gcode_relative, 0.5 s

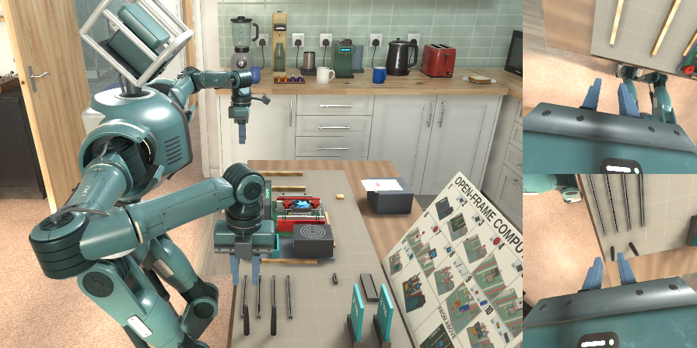R 331 -400 139, 0 0 -100, 100 0 0, 27. L 283 327 164, 0 0 -100, 0 -100 0, 31. Base. Camera 376 -1080 683, -2 91 -42, 100 2 0

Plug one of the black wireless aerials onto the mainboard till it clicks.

T1 G91 G1 X-0.7 Y-22.0 Z-27.6
